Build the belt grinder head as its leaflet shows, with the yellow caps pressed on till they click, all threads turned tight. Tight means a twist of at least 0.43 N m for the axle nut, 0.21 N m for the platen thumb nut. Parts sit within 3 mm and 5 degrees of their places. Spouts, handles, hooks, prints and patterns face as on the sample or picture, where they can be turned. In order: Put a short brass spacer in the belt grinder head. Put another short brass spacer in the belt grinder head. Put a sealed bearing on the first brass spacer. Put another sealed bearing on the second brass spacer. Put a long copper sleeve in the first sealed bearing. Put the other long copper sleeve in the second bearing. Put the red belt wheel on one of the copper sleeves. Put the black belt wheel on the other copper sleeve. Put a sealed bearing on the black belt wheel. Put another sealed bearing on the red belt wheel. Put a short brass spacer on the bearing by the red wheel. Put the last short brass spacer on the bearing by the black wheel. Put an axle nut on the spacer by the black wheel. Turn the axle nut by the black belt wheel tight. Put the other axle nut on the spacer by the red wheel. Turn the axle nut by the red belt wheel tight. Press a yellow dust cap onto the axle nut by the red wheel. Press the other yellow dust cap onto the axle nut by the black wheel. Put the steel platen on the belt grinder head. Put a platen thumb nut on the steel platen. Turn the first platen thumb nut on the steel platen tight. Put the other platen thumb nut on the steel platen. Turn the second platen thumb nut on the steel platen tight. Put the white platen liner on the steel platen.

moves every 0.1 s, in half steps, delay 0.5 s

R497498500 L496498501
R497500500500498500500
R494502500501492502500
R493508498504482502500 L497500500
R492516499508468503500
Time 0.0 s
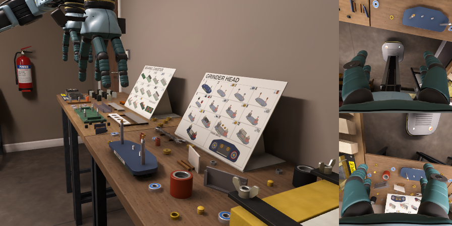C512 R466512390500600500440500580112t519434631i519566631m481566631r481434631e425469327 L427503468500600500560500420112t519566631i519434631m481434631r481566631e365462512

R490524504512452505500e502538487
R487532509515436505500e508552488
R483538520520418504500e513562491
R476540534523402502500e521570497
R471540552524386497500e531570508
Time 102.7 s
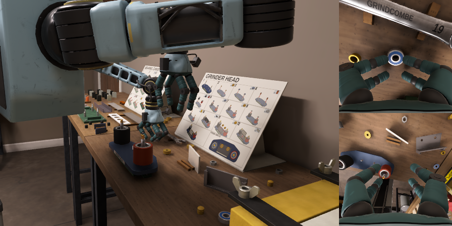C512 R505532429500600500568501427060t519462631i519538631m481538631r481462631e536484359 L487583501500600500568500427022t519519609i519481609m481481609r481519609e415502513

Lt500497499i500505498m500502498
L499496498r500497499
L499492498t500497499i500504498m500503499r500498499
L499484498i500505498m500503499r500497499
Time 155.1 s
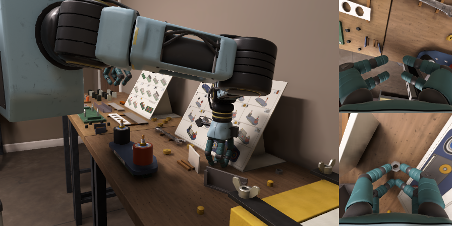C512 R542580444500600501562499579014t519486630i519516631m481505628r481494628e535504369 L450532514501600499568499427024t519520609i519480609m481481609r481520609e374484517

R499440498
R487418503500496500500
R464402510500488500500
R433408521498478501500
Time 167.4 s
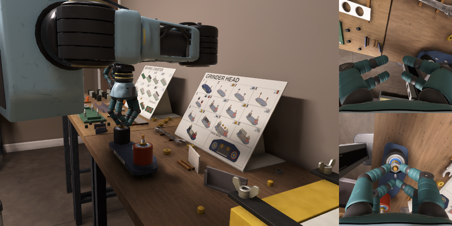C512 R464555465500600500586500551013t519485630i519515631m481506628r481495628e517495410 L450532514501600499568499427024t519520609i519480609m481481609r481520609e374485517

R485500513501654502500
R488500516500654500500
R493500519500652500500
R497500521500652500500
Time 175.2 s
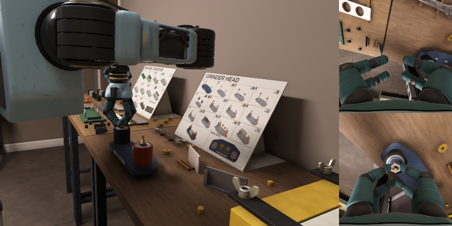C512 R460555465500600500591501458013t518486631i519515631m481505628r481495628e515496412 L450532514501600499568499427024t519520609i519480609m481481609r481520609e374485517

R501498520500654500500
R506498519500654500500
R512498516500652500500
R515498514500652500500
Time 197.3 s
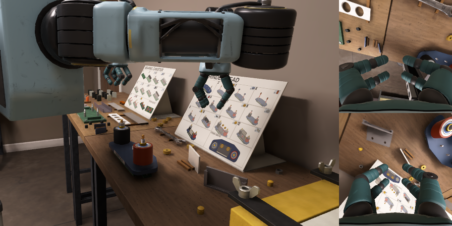C512 R538531434500600501409499541028t518478631i519522631m481522631r481478631e536492359 L450532514501600500568499427024t519520609i519480609m481481609r481520609e373483517

R625536482500544497500
R610564484500538497500
R583596489500530497500
R554620492500520497500
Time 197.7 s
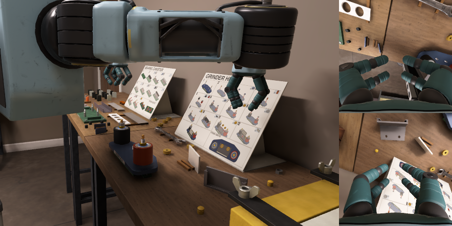C512 R560531431499600500423499563028t518478631i519522631m481522631r481478631e536491359 L450532514501600500568499427024t519520609i519480609m481481609r481520609e373483517

R530634495
R510638496
R503620497
R499594498
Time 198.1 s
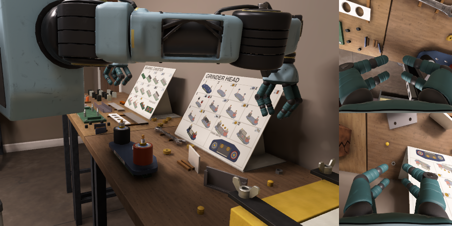C512 R579540429499600500439499579028t518478631i519522631m481522631r481478631e536493365 L450532514501600500568499427024t519520609i519480609m481481609r481520609e373483517

R497556500
hold
hold
R497502497
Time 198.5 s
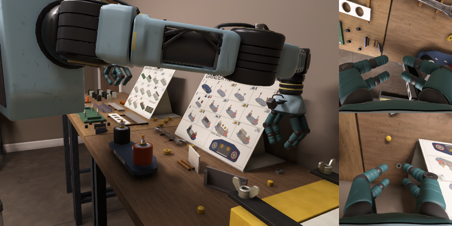C512 R583561428499600500442499582028t518478631i519522631m481522631r481478631e535501368 L450532514501600500568499427024t519520609i519480609m481481609r481520609e373483517

hold
hold
hold
hold
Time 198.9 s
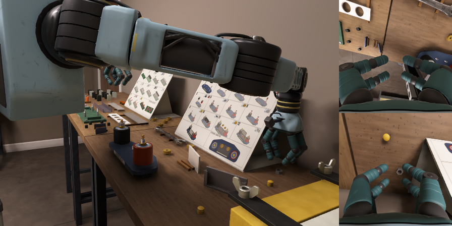C512 R583568428500600500442500582028t518478631i519522631m481522631r481478631e535504368 L450532514501600500568499427024t519520609i519480609m481481609r481520609e373483517

R497498500
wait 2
R497514500
R497528500
R497542500
R497542500
R497534500
R497524500
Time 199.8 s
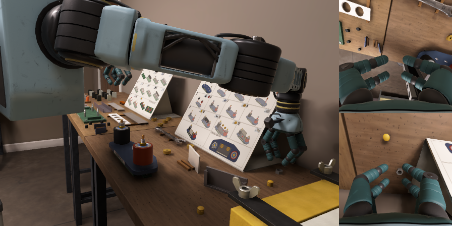C512 R583569428500600500442500582028t518478631i519522631m481522631r481478631e535504368 L450532514501600500568499427024t519520609i519480609m481481609r481520609e373483517

R497518497
R497512497
R498508486
R500506473
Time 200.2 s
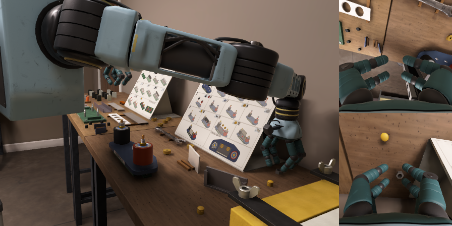C512 R582575429500600500442500582028t518478631i519522631m481522631r481478631e534507370 L450532514501600500568499427024t519520609i519480609m481481609r481520609e373483517

R503506463m500501501
R504506462
R502506469
R500506482497500500500
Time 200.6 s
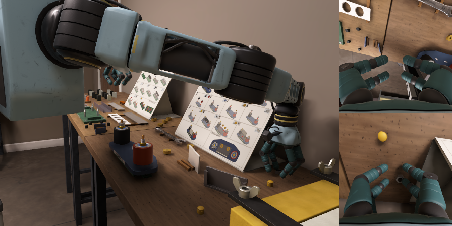C512 R582578429500600501442499582028t518478631i519522631m481521631r481478631e534508370 L450532514501600500568499427024t519520609i519480609m481481609r481520609e373483517

hold
Rm500500501
R499506496
hold
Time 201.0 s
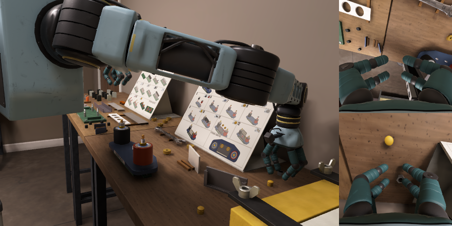C512 R583578424500600501442499582028t518478631i519522631m481522631r481478631e534508365 L450532514501600499568499427024t519520609i519480609m481481609r481520609e373483517

hold
Rm500502502
hold
hold
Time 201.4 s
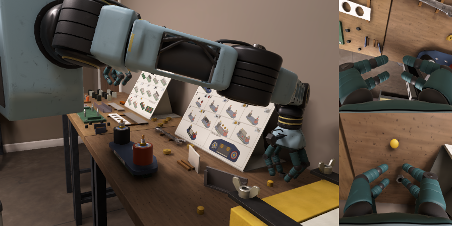C512 R583578423501600501442500582028t518478631i519522631m481521630r481478631e534508364 L450532514501600499568499427024t519520609i519480609m481481609r481520609e374483517

R499506496m500503502
hold
hold
hold
Rm500503501
Rm500504501
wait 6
Rm500504501
hold
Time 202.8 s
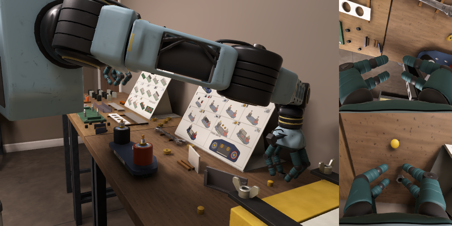C512 R583578423501600501442500582028t518478631i519522631m481522631r481478631e534508364 L450532514501600500568499427024t519520609i519480609m481481609r481520609e374483517

hold
R497496497
R497484497498498501500m500504502
R490468498498482501500
R483454499500460500500m500501500
R467456499500428500500m500498499
R456464498499400498500m500497499
R448480495499380498500
R444488493500372500500
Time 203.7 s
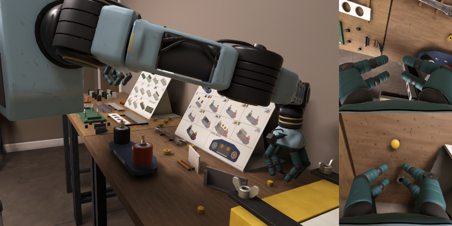C512 R583577422500600500442500581028t518478631i519522631m481525632r481478631e535507364 L450532514500600499568499427024t519520609i519480609m481481609r481520609e374484517

R444496490498370501500e501488470
R448498489498368501500
R458500489498368501500
R468500491498368501500
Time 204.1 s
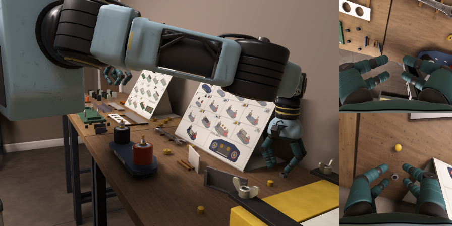C512 R578570423501600500414501551028t518478631i519522631m481524632r481478631e535504358 L450532514501600500568499427024t519520609i519480609m481481609r481520609e373483517

R481500493498368501500
R490500495500368500500
R499500496500368500500
R510502496500368500500
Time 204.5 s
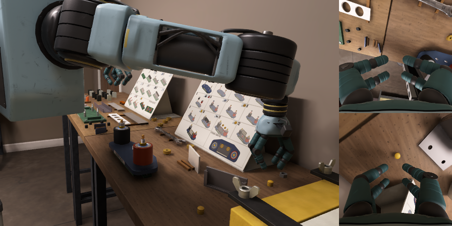C512 R570569421501600500402501480028t518478631i519522631m481523632r481478631e535503353 L450532514501600499568499427024t519520609i519480609m481481609r481520609e374484517

R520502499500368500500
R528502499500368500500
R537500503500368500500
R545500506500368500500
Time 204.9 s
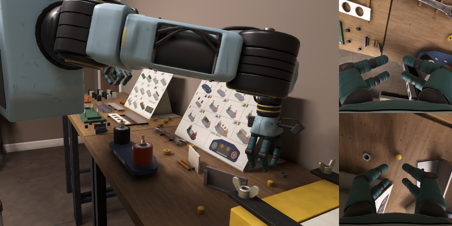C512 R567570420501600500442500419028t518478631i519522631m481523632r481478631e535502351 L450532514501600500568499427024t519520609i519480609m481481609r481520609e374484517

R553500509499368498500
R557502514500372497500
R552500514500390497500
R540500510502416499500
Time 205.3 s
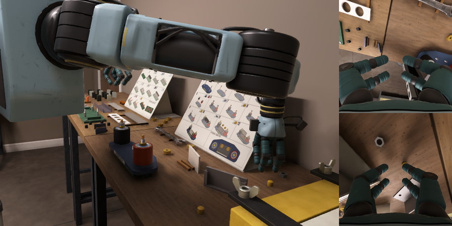C512 R570570420500600500512500401028t518478631i519522631m481523632r481478631e535503353 L450532514501600500568499427024t519520609i519480609m481481609r481520609e374484517

R524500506502448499500
hold
hold
R499498498
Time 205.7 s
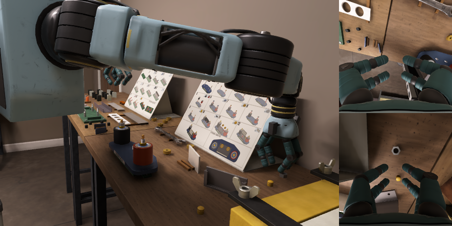C512 R579571422500600500575500434028t518478631i519522631m481523632r481478631e535503361 L450532514501600500568499427024t519520609i519480609m481481609r481520609e374484517

hold
hold
R500514500498494501500
R500530500498490501500
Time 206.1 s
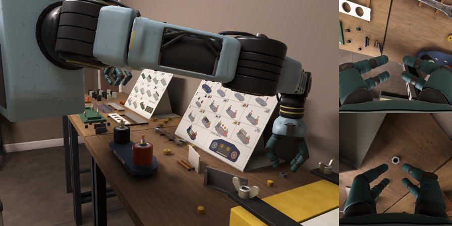C512 R583571423500600501591500459028t518478631i519522631m481523632r481478631e535503364 L450532514501600500568499427024t519520609i519480609m481481609r481520609e373484517

R500542500497488500500
R500542500
R500536500
R499526498502498499500
R499514498
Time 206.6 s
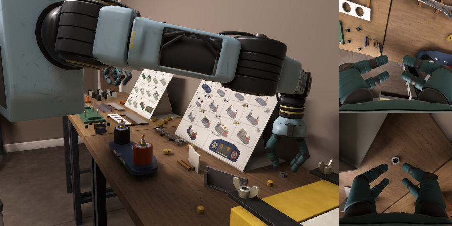C512 R583572423500600500592500461028t518478631i519522631m481523632r481478631e535504365 L450532514501600500568499427024t519520609i519480609m481481609r481520609e373484517

hold
Rm500499500
hold
hold
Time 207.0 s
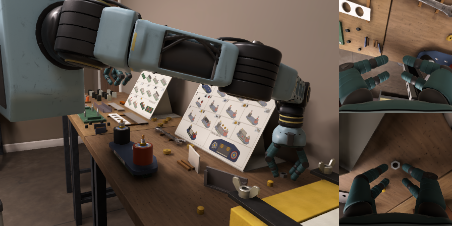C512 R584579423500600499594500465028t518478631i519522631m481523632r481478631e535507367 L450532514501600500568499427024t519520609i519480609m481481609r481520609e373484517

Rt500504500i500495500m500494500r500504500
hold
Rt500504500i500495500r500504500
Rt500504501i500495500m500494500r500504501
